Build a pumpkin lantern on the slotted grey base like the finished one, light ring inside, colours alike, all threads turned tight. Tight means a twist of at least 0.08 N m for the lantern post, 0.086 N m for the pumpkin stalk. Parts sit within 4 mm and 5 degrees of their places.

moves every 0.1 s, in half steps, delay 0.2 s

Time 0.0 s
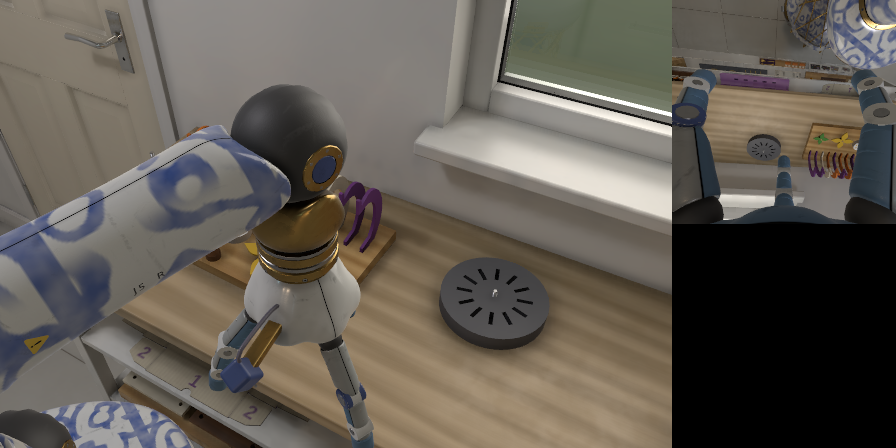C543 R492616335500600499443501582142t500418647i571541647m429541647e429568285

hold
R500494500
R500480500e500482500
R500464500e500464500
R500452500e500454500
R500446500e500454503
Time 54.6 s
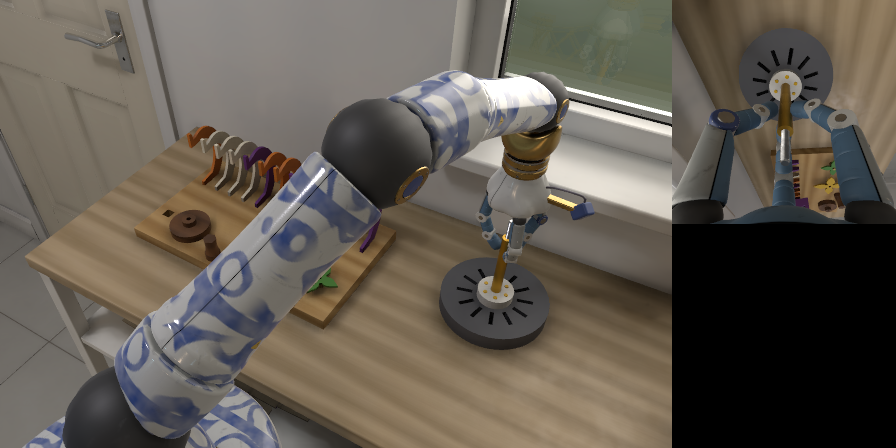C543 R561664422501600499407501462017t500485647i514508646m485509648e508578364

R500500500502590499500t500505500i496497500
R500500500502606501500t500502499i496498498m504497498
R498500501504612501500t500506496i489495494m511494495
R499500502504612499500t500511493i483494489m516491492
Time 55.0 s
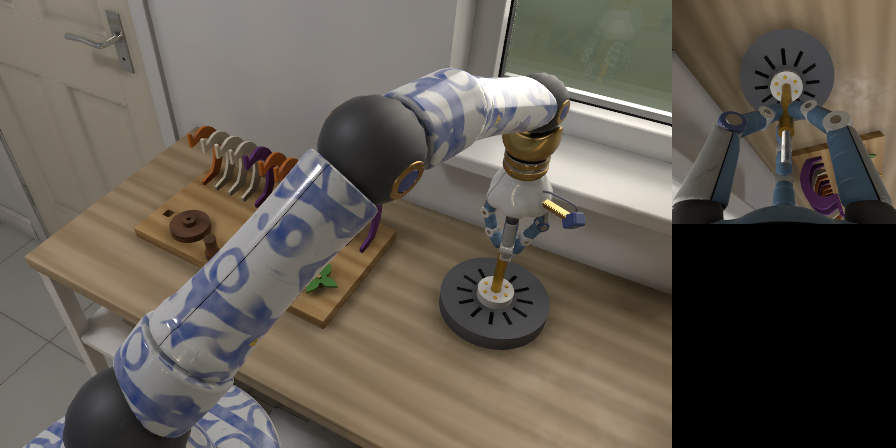C543 R561664422501600499400501497013t500490647i512506647m483510647e507577365

R501498502502612499500t500511493i481494488m516491491
R501496504502610499500i480496489m514491492
R501496504504610499500i480498489
R501496502504612499500i479500491m511489493
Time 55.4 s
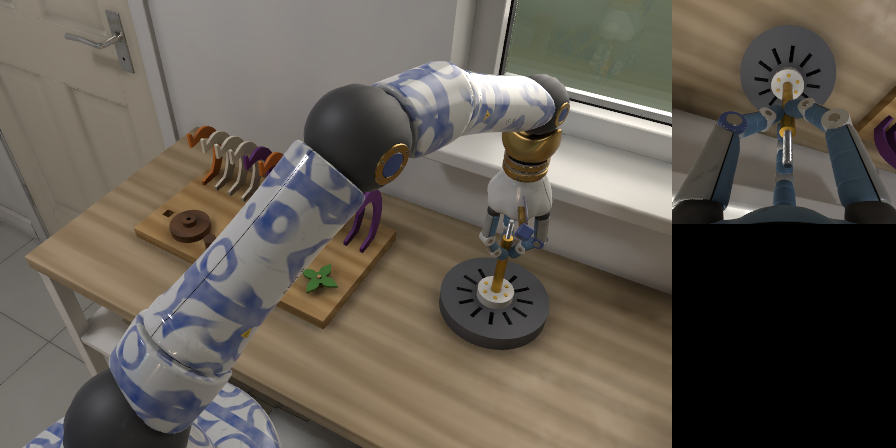C543 R561665421501600500422501563009t500492646i513502646m487509646e504577369

R502496501504612499500
R503496503502612499500i479501491
R502496501502612499500t501510495i478502490
R502496501504612499500
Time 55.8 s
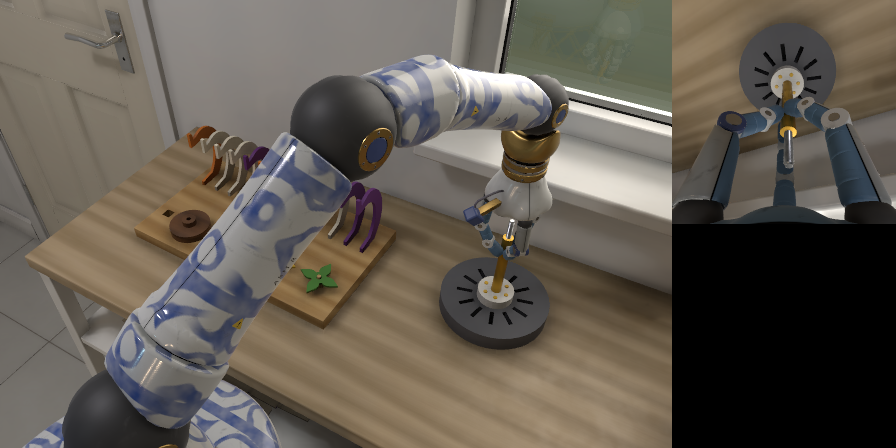C543 R560665421501600499500501600008t500492645i513501646m488509646e500576372

R504496501504612499500
R506496498504612499500
R505496496501612498500t501510494i478502489m512489492
R503496497501612498500
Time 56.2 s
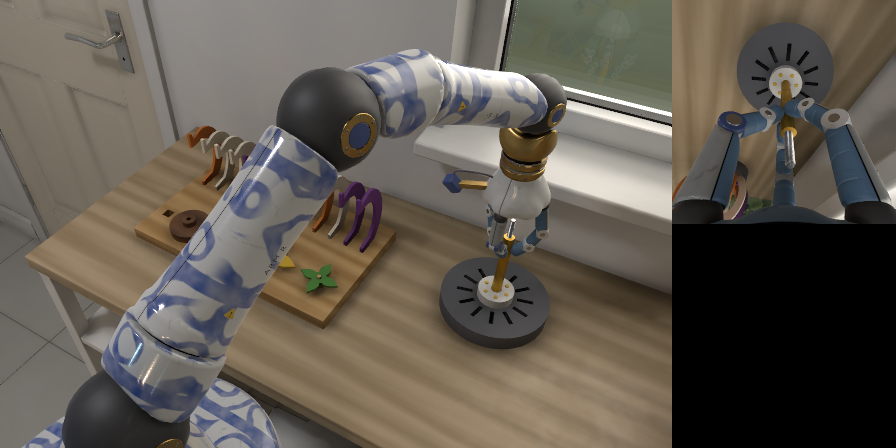C543 R559665421500600500565500576008t500491646i512502646m487508646e497576376

R503496497502610499500
R505496496504612499500t501510495m514492492
R503496495502610499500t501510495m516495492
R501496496502612499500t501510495i481497490
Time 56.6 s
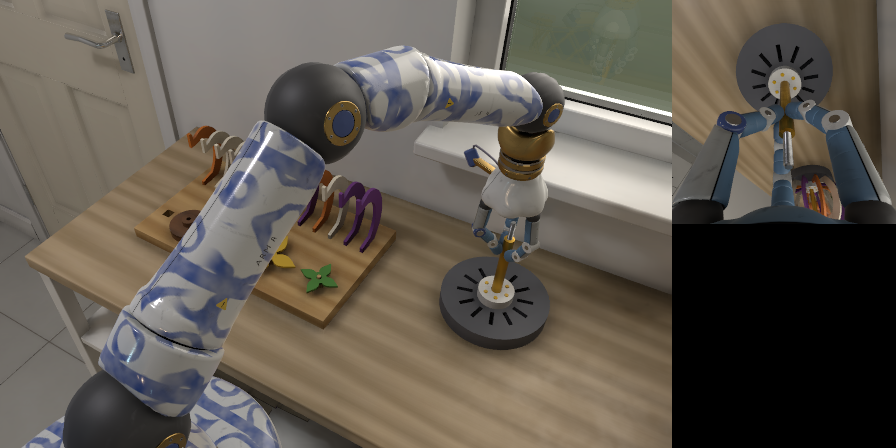C543 R559665422500600500600500496008t500491645i511505646m484504646e494577379

R498496494502612499500t501509495
R498496494502614499500
R499496496502612499500t501509495m517495491
R501498496502612499500t501508495m517496491
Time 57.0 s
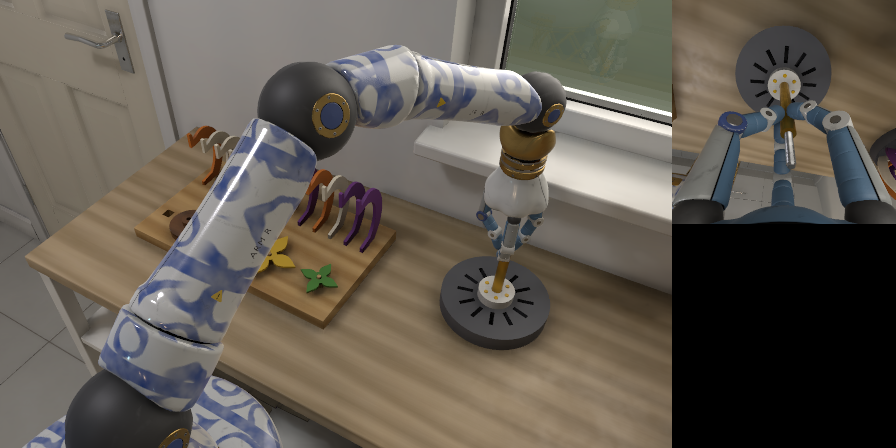C543 R559665422500600500567500426008t500492645i511506646m485505646e491579383

R501496496502612499500t501508496i480496489
R499496496502612501500t501509496
R499496496502602501500t501508496m517497492
R497496497500562500500t501508496
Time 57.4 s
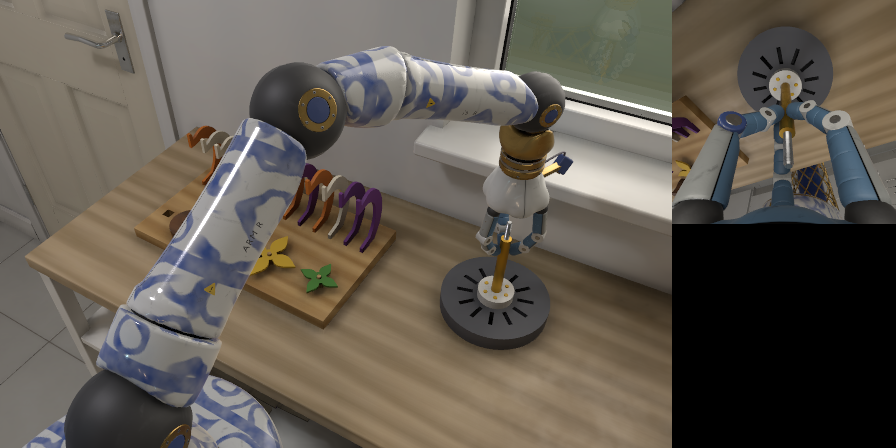C543 R560665423501600500504500400008t500492645i511505646m485505646e489581387

R495496497500522500500t501508495m518497491
Rt501508495
R496496499500500500500t501508496i480496489
Rt501507496
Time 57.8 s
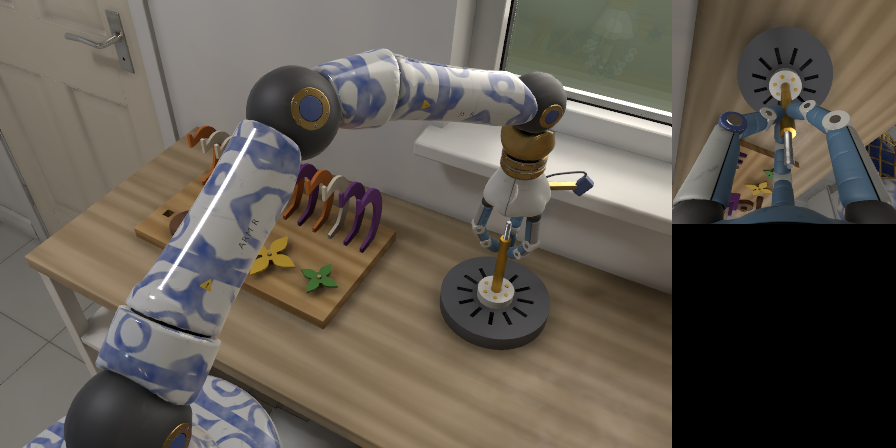C543 R560665422501600500448501415008t500492646i511505646m485506646e488583388

Rt501507496
R498498499500500500500t501507496
Rt501507496m518497492
Rt501507496
Rt501507497m518498492
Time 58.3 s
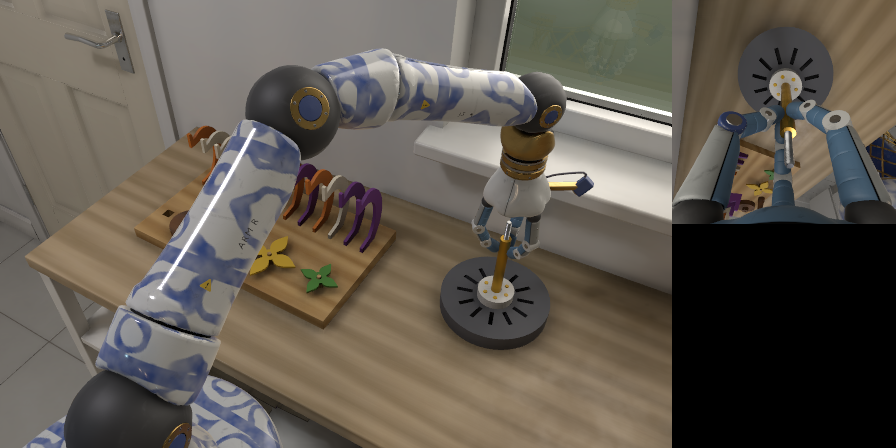C543 R560665422501600500447501415008t500492645i511505646m485506646e487583389

Rt501506497i485495491m513496493
R496496499500496500500t500502499i493499497m506499498
R493496498498494501500t500500499i500501500m499500500
R493494498498492501500t500499499i500502500m499501500
R493496496499484502500t500499499i500502499m498502500
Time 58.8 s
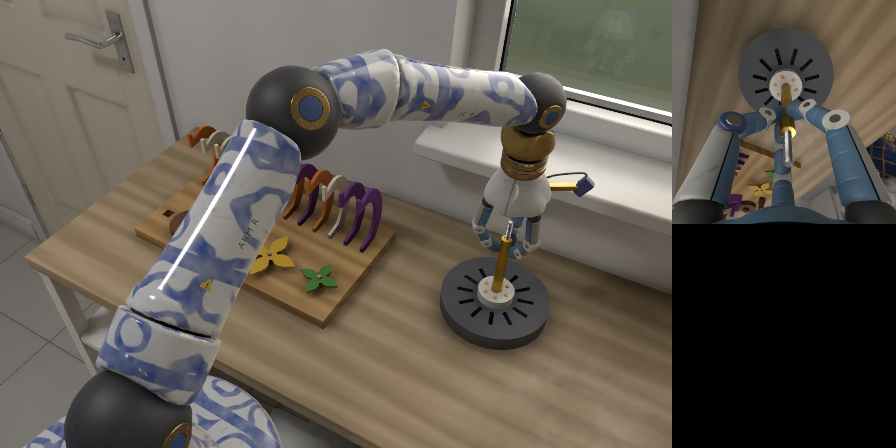C543 R560665422501600501447501415009t500491646i512504646m485506646e488583389

R493498498499452502500t500500499i500502499m497502500
R495500497498414501500t500497499i502503499m495503500
R497498497498392501500t500495499i502504499m497503500
R497498497496388501500t500494500m500502501
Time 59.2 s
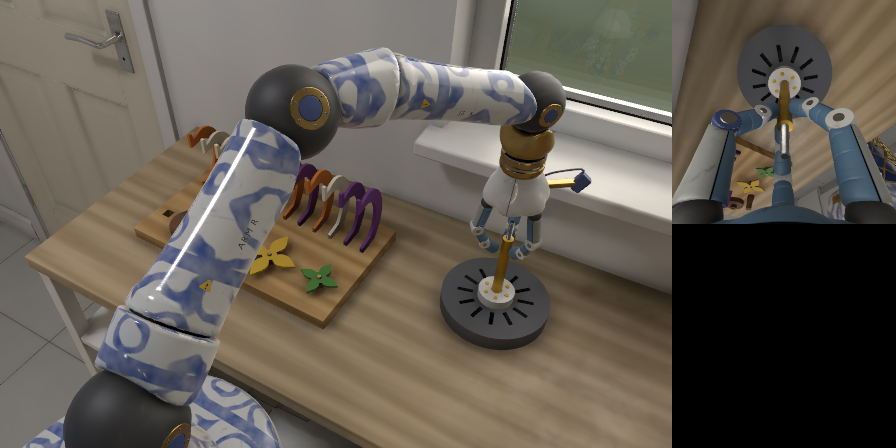C543 R559664422500600500461500408017t500486647i516506647m484507646e488582388

R499500498498390501500i500503500m502501501
R500500500498390501500t500499501i500501501
R501498498498390501500i499500500
R500500500498392501500
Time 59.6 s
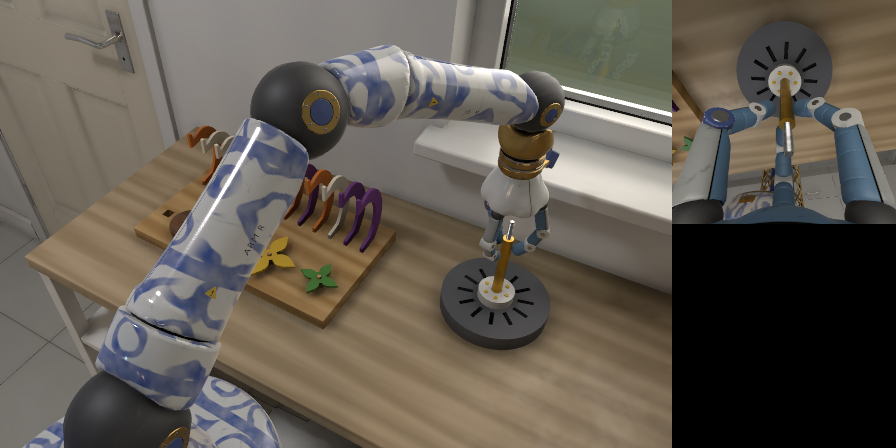C543 R559664422500600499527499404024t500481646i517510646m481510646e490579384

R500500500498392501500
R500500500498390501500i500499500
R500498500498390501500
R500500500498390501500
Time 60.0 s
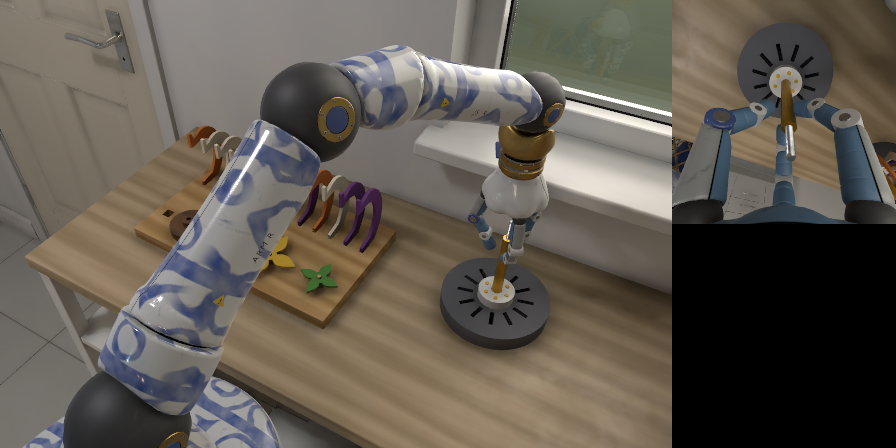C543 R559664422500600499587500451024t500480647i517511646m483510647e493577380

R500500500500390500500
R500500500500392500500
R500498500498390501500
R500500500498392501500
